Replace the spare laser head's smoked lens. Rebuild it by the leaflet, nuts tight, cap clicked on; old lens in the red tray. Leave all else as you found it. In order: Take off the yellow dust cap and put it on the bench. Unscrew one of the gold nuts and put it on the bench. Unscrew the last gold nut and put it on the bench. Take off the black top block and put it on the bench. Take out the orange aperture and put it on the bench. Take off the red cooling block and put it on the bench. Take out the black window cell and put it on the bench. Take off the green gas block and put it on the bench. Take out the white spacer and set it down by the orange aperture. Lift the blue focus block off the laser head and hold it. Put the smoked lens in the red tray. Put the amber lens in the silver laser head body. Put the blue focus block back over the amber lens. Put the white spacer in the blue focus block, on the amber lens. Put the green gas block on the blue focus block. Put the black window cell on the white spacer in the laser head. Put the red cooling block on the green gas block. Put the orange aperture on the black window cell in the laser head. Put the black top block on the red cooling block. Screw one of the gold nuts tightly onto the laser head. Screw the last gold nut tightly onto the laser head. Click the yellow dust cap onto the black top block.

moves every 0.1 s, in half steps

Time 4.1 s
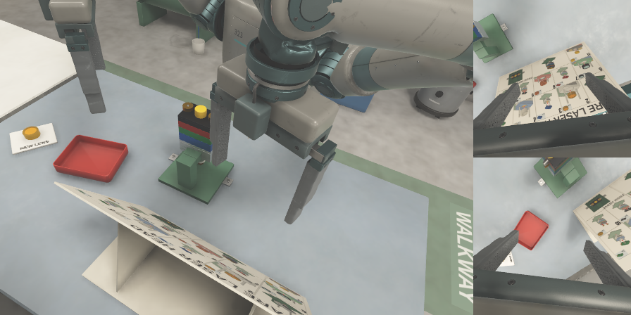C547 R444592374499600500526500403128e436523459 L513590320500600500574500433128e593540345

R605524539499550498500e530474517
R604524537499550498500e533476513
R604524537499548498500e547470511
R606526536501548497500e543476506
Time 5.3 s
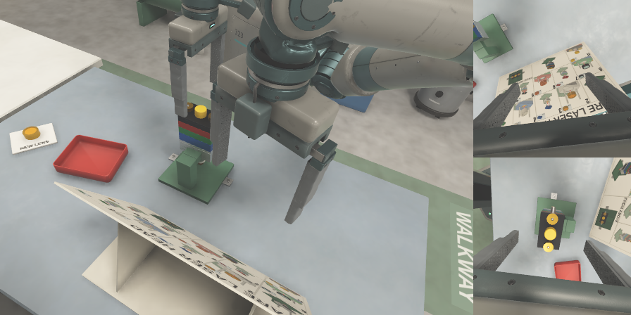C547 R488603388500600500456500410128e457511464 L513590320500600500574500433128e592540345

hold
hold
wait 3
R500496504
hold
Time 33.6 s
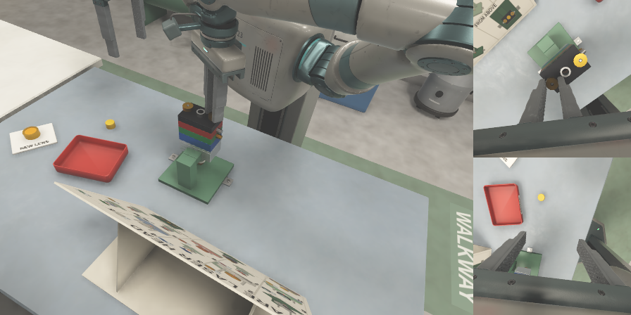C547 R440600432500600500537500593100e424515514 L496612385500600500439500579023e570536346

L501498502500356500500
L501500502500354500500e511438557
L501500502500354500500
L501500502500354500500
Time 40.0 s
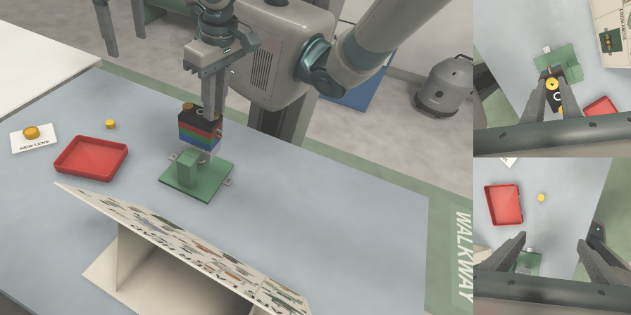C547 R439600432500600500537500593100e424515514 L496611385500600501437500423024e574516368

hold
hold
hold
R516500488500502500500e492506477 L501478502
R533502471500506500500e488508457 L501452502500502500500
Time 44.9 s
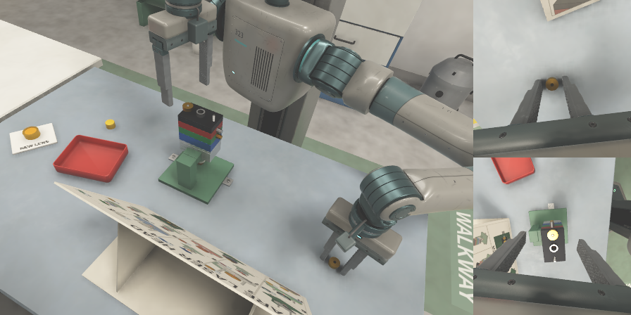C547 R480603392500600501563499578100e447512468 L569663326500600500423500564040e649604353

R501504506498504501460
R500514504498514501460
R502528504500524500460 L501496502
R502538504500532500476
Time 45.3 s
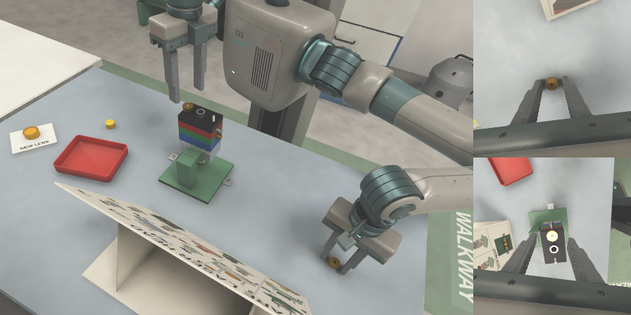C547 R480605393500600500567500574051e448512468 L569663326500600500423499564040e649604353

R502542504500530500500
R500536504500520500500
R500526504
R499514503500504500500
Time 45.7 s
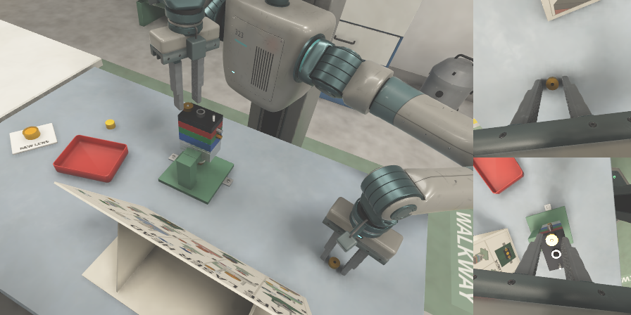C547 R481611393500600501577500564036e451512466 L569663326500600500423499564040e649604353

hold
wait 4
L499498503
L497496504
hold
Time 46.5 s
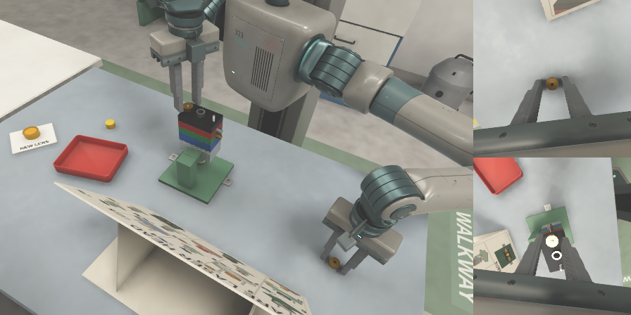C547 R481612393500600501577500564036e451512466 L569663326500600500423499564040e649604353

hold
hold
hold
R502500504499454498464 L502480504
R502500504499408498500 L500458504
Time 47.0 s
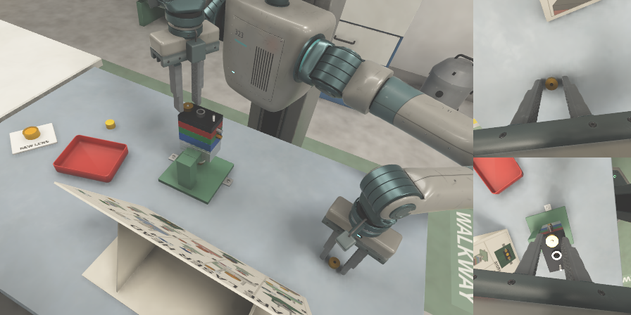C547 R481612393500600501574500567031e450512466 L569662326500600500423499564040e648604353

R500500504499370498500 L496424511499506498500
R500500504498358501500 L492400521499514498532
R500500504500354500500 L489396538499526498500
R500500504500352500500 L485408553500536500500
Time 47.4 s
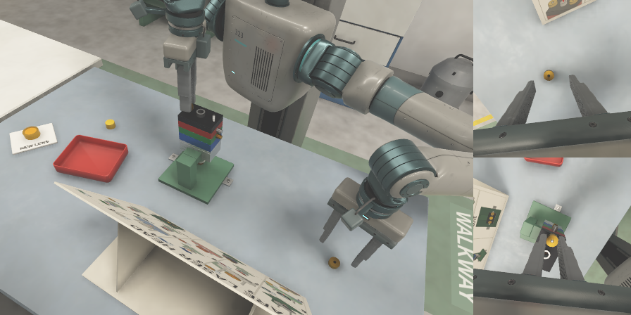C547 R481612393500600500518500598022e437520462 L568650327500600500426500567067e647600351

R500500504502352499500 L483424563500542500500
R500500504501354497500 L482434566502546499500
R500500504501354497500e444568467 L481438567502546499500
R500500504499354498500 L480440565502546499500
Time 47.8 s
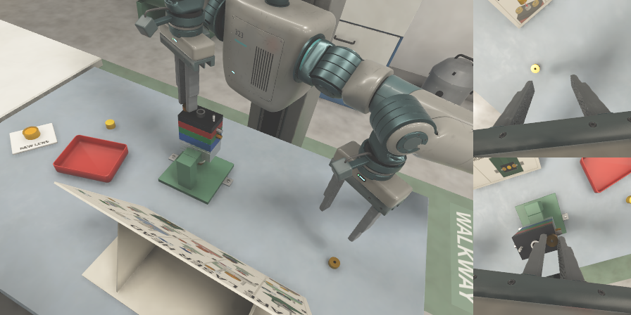C547 R481612393500600500430500572022e426531457 L565636338500600500447500584072e644595349

R500500504500354500500 L480442565502546499500
R500500504500354500500 L481440567500546500500
R500500504500354500500 L481440567500546500500
R502500504502354499500e470568465 L481440567500546500500e476446491
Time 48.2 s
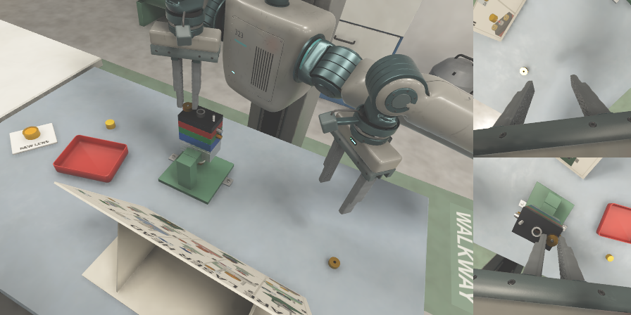C547 R481612393499600500400499496022e419542452 L561627349500600499471501596072e641589347

R502500504500354500500 L481442567502546499500
R501500502502354499500 L480442565502546499500
R502500504502354499500 L480442565502546499500
R502500504502354499500e485562467 L480440565502546499500
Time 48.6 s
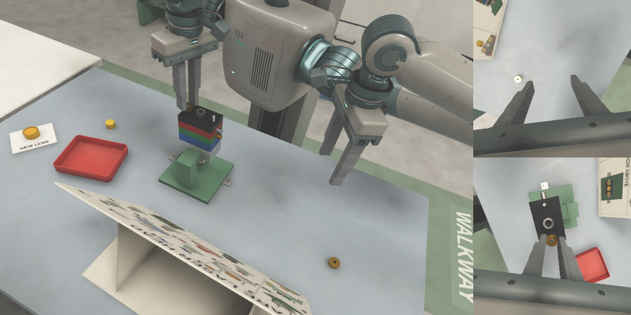C547 R480612393499600500436500423022e415553447 L558617359500600499497501600072e636579346

R502500504499354498500 L481440567502546499500
R502500504499354498500 L481440567502546499500
R502500504500354500500 L481440567500546500500
R502500504502354499500e498558468 L482442564500544500500
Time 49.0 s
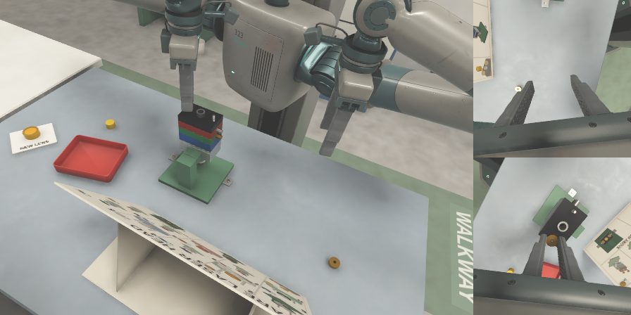C547 R480612393500600499515499401022e413562442 L555608369500600499524501597072e630568345

R502500504502354499500 L484450556502538499500
R502500504502354499500 L486460546502532499500
R502502504500354500500 L490474531
R502502504500356500500
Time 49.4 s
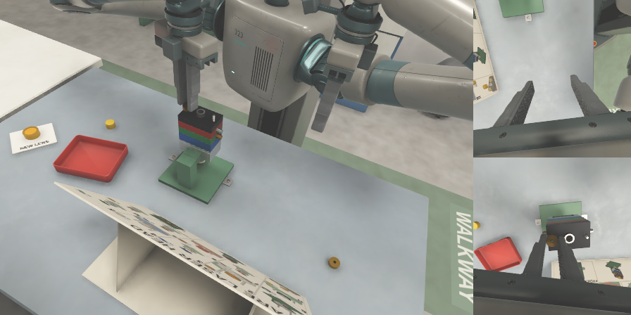C547 R480612393500600500583500445022e413571437 L552601377500600499542500591072e625560346

R500502504500356500500e506550475
R500502504500362500500
R500502504500400500500
R500502504500452500510e502510495
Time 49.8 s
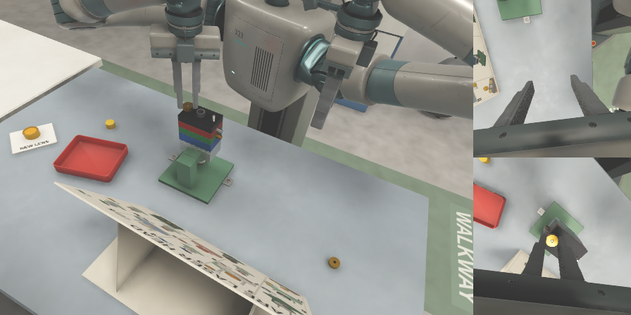C547 R481612393500600500598500518022e414579434 L552600378500600500543500590072e625560346

R500502504500528500509e494450525
R500500504500588500500e492422539
R500496504500626500500
R499496498498642501500
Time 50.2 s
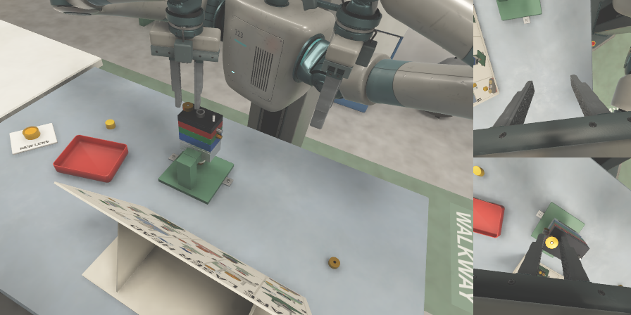C547 R481612393500600500599500487031e413569438 L552600378500600500543500590072e625560346

R499500498500646500500e502442528
R501498502500646500500
R500498504499646498500
R500498504497646499500
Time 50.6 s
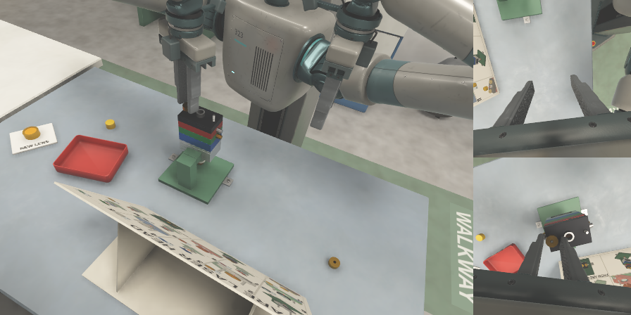C547 R481613393500600501557501418031e414560443 L552600378500600500543500590072e625560346

R499498503498646501500e510442531
R499496503500646500500
R499496503500646500500
R500498504499646498500e521440530
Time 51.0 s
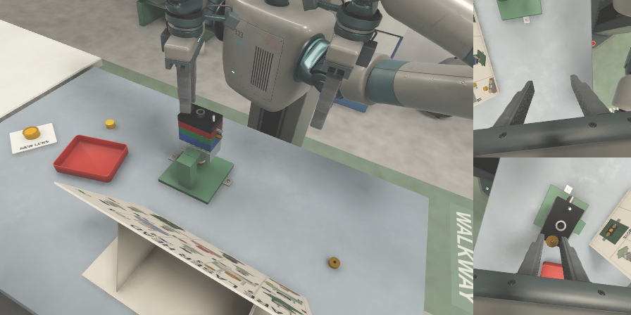C547 R481612393500600501477500403031e416550448 L552600378500600500543500590072e625560346

R500498504500646500500
R500498504498646501500
R501498502498644501500
R501498502498644501500e536438529
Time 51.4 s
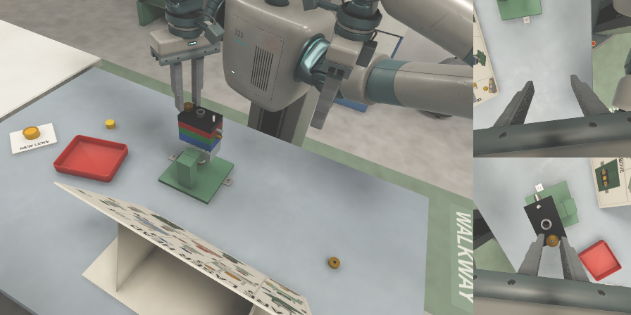C547 R481613393500600500412500452031e421540453 L552600378500600500543500590072e625560346

R499498503500644500500
R499496503500646500500
R500498504500646500500e552438531
R499498503498646501500
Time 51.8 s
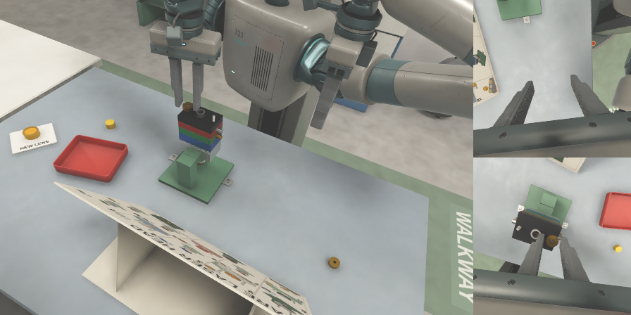C547 R481613393500600501406500533031e428529457 L552600378500600500543500590072e625560346

R499498503498646501500
R501496502498646501500
R502498504500644500500e576442526
R499498503500636500500
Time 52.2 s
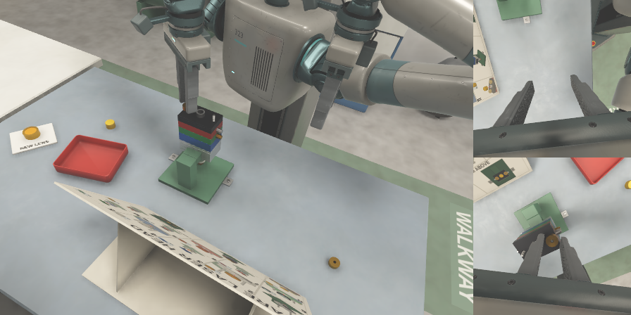C547 R481613393500600500462500592031e439519463 L552600378500600500543500590072e625560346

R499498503500598500500
R499496503498546501469
R499498503498472501500
R498498505500414500500
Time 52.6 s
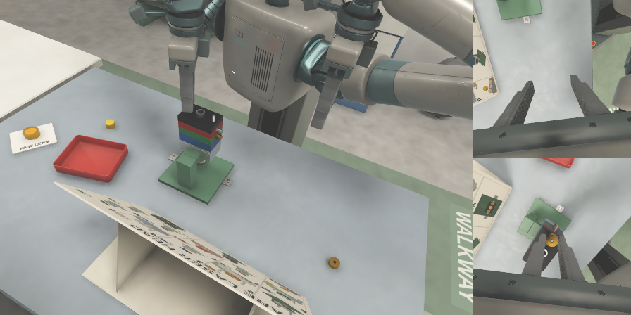C547 R481612393500600500498500600023e446515465 L552600378500600500543500590072e625560346

R497498504500374500500
R499498503500358500500
R499498503500354500500
R499498503499354498500e434564467
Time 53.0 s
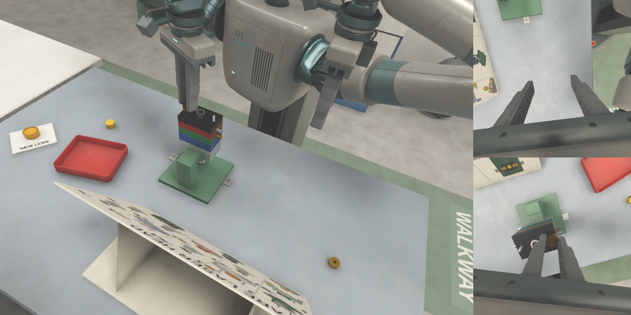C547 R481612393499600500430499571023e433524460 L552600378500600500543500590072e625560346

R499498503499356498500
R499500503499356498500
R499500503499356498500
R501500502500354500500e455568466
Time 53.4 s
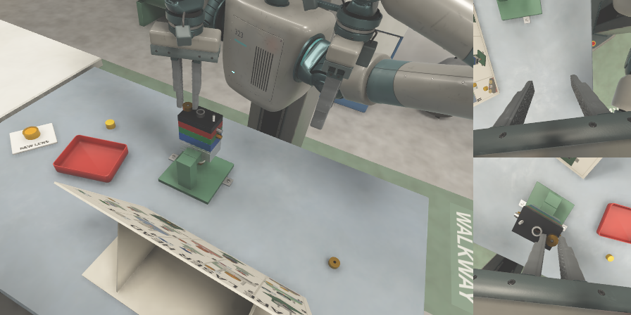C547 R480612393500600500400500496023e424534456 L552600378500600500543500590072e625560346

R501500502500354500500
R501500502500354500500
R501500502502354499500e471566467
R502500504502354499500
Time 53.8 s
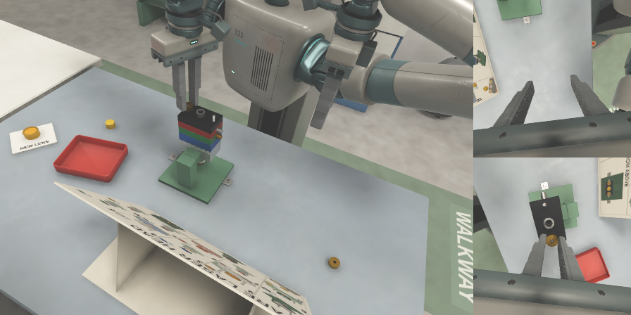C547 R480612393499600500436500423023e418545450 L552600378500600500543500590072e625560346

R502500504502354499500
R502500504501356497500
R502500504501356497500e484562470
R502500504501354497500
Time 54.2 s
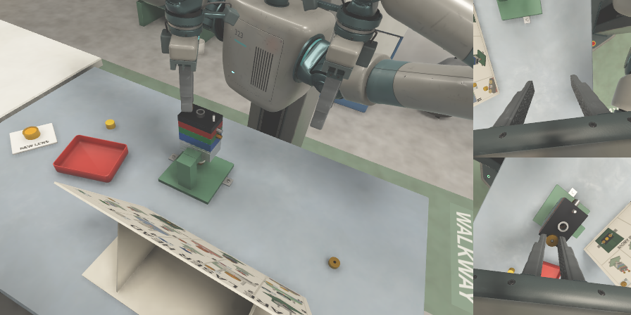C547 R480612393500600500514500401023e414555445 L552600378500600500543500590072e625560346

R502500504500354500500
R503500505500354500500
R503500505500354500500e497556470
R503500505500354500500
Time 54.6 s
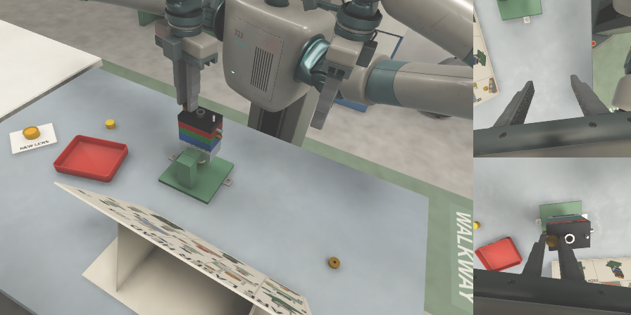C547 R480612393500600500583500444023e413565441 L552600378500600500543500590072e625560346

R503500505500354500500
R501500506500362500500
R501500506502400499500
hold
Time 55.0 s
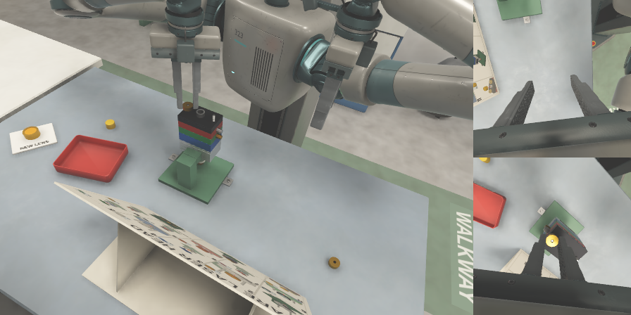C547 R481612392500600499598500518023e413573436 L552600378500600500543500590072e625560346

hold
hold
hold
hold
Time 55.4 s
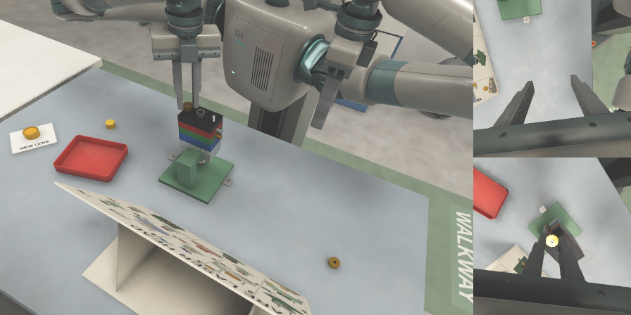C547 R481612392500600500596500527023e413574436 L552600378500600500543500590072e625560346

R501500506500546500510e499464516
R501500506500594500508
R500500504500632500500e499436531
R500498504502642499500
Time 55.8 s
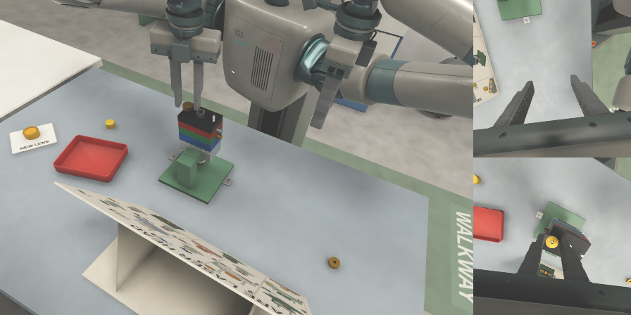C547 R480612393500600500597500477031e413567439 L552600378500600500543500590072e625560346

R501498502502644499500
R501498502500646500500e507444528
R499498503500646500500
R500498504497646499500
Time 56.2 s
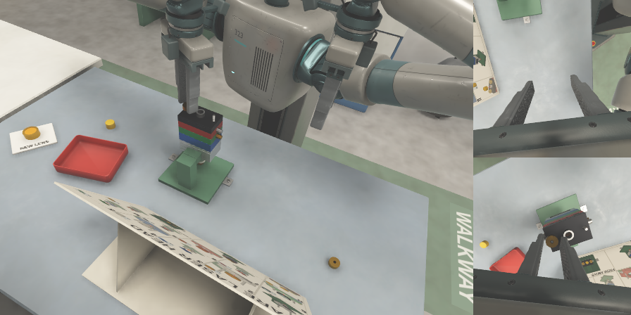C547 R481613393500600501548501412031e414558444 L552600378500600500543500590072e625560346

R500498504497646499500e512442530
R499498503497646499500
R501496502500646500500
R501498502500644500500e524440528
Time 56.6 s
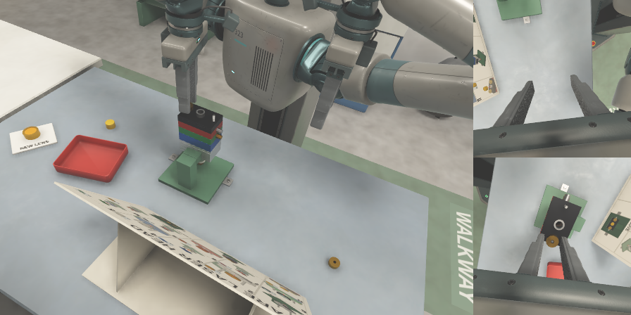C547 R481613393500600500467500406031e417548449 L552600378500600500543500590072e625560346

R501498502500644500500
R500498504500644500500
R500496504497646499500e535438532
R499496503498646501500
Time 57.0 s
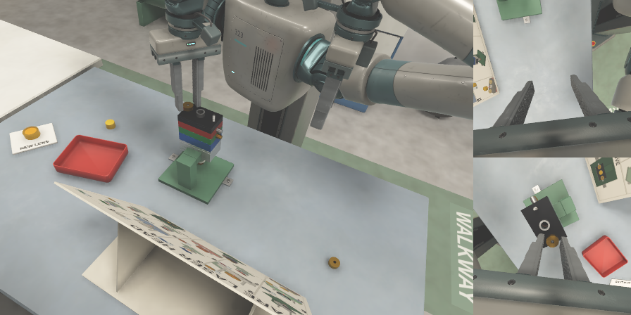C547 R481613393500600500408500461031e422538453 L552600378500600500543500590072e625560346

R499498503498646501500
R499498503500646500500e551438529
R499498503500646500500
R499498503500646500500
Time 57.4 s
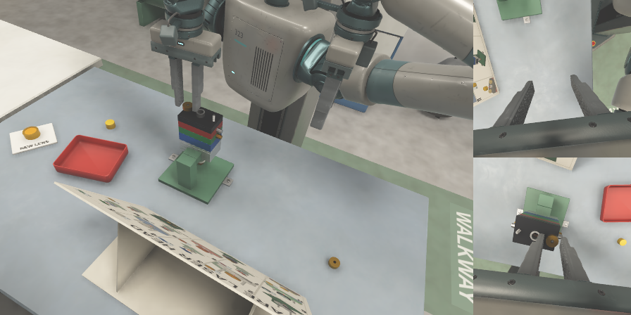C547 R481613393500600501410500543031e430527459 L552600378500600500543500590072e625560346

R500498504498644501500e568438527
R500498504498644501500
R500496504498644501500
R499498503500646500500
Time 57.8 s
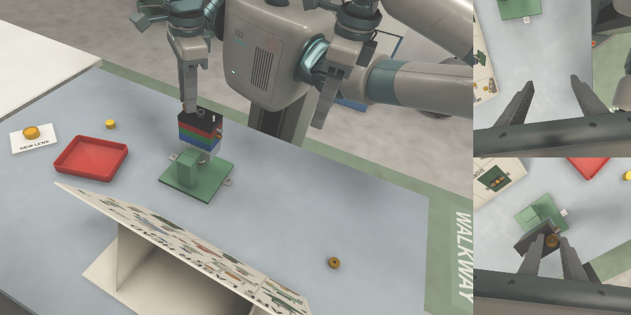C547 R481613393500600500471500596031e442517464 L552600378500600500543500590072e625560346

R499498503500646500500
R498498501500638500500
R501496502498598501500
R501496502498546501469e518494500
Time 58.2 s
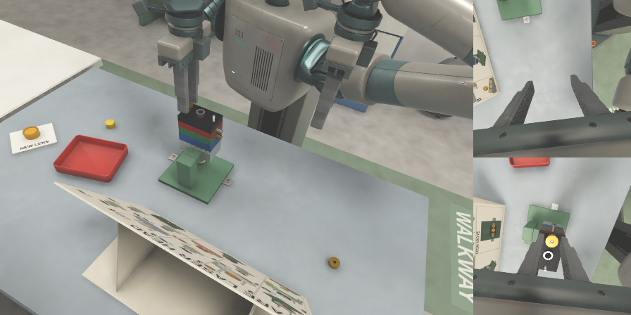C547 R481612393500600500541500591029e455510467 L552600378500600500543500590072e625560346

R500498504500472500500e449526486
R500498504502412499500
R500498504502372499500
R500498504500356500500
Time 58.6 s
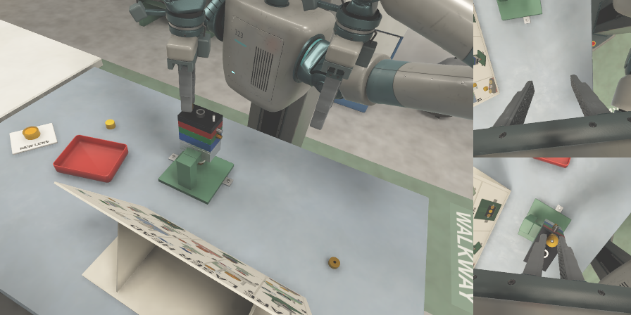C547 R481612393500600500496500600022e446515465 L552600378500600500543500590072e625560346

R500498504499354498500
R500498504499354498500
R500498504501354497500
R499498503502354499500
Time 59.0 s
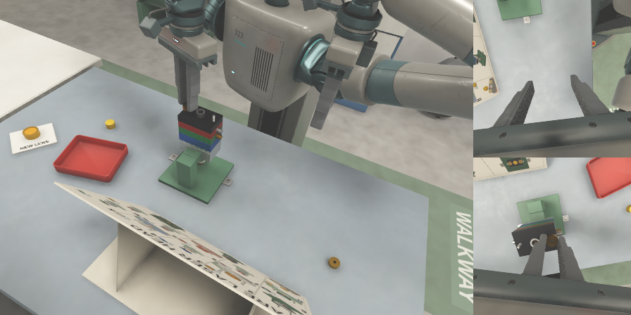C547 R481612393499600500423500564022e432525460 L552600378500600500543500590072e625560346

R499498503502354499500e441570464
R499500503500356500500
R499500503499356498500
R501500502499356498500e458568467
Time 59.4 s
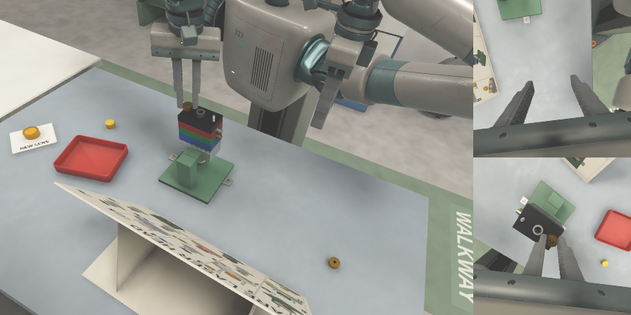C547 R480612393499600500401499486022e423536455 L552600378500600500543500590072e625560346

R502500504501354497500
R502500504502354499500
R502500504502358499500e476556472
R502500504502362499500e483546477
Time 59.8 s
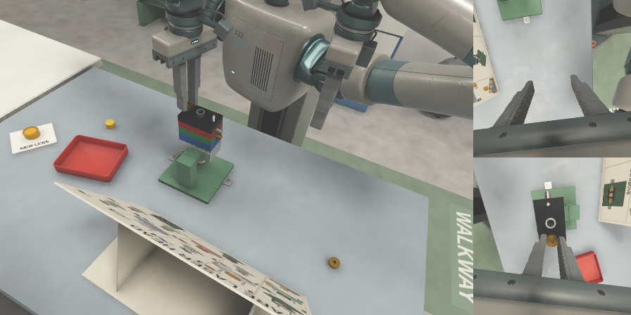C547 R480612393499600500444500417022e417546450 L552600378500600500543500590072e625560346

R502500504502364499500
R502500504502360499500
R502500504502356499500e484560470
R502500504502354499500
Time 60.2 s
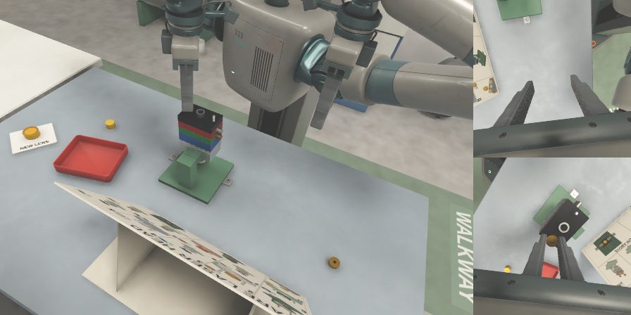C547 R480612393500600500521500402022e415554446 L552600378500600500543500590072e625560346

R502500504502354499500
R502500504502354499500
R502500504502354499500e494560469
R502500504502354499500
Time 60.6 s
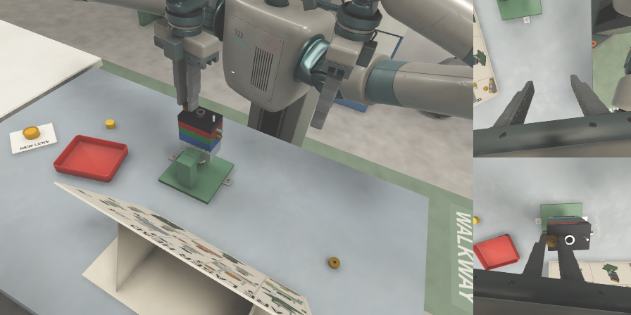C547 R480612393500600500587500450022e413564441 L552600378500600500543500590072e625560346

R502500504500354500500
R501500506500358500500e501550475
R501500506500392500500
R500500504500440500510e500500500
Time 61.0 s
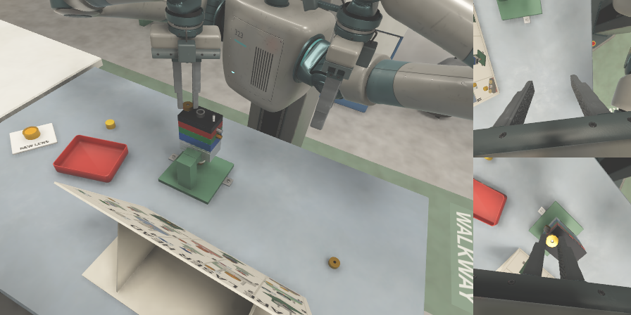C547 R481612393500600500598500521025e413572437 L552600378500600500543500590072e625560346

R500500504500514500509e498464519
R500498504500578500500
R500498504500622500500
R502498504500640500500e504444527
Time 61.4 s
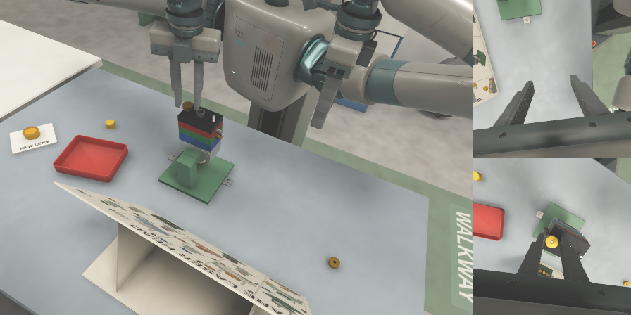C547 R481612393500600500598501481031e413565440 L552600378500600500543500590072e625560346

R501498502499644498500
R499496503499644498500
R499498503499646498500e510444531
R499498503500646500500
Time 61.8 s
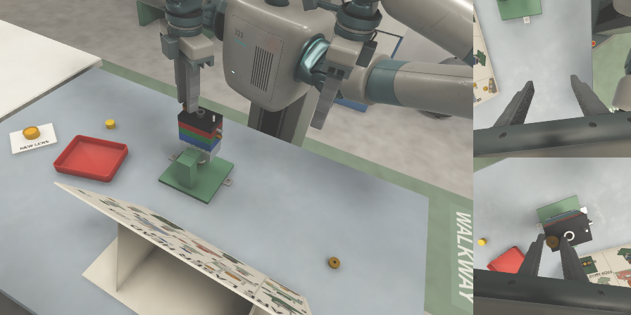C547 R481612393500600500551500414031e414556445 L552600378500600500543500590072e625560346

R501498502500646500500
R502496504500644500500e520440528
R500498504498646501500
R499498503498646501500
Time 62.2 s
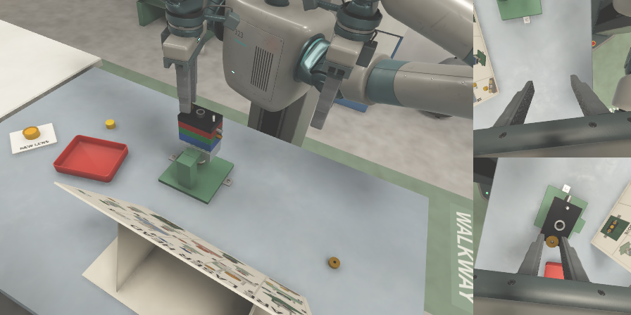C547 R481612393500600501471500404031e418545450 L552600378500600500543500590072e625560346

R500498504498646501500e530440530
R499498503499644498500
R499496503499644498500e541436531
R499498503499646498500
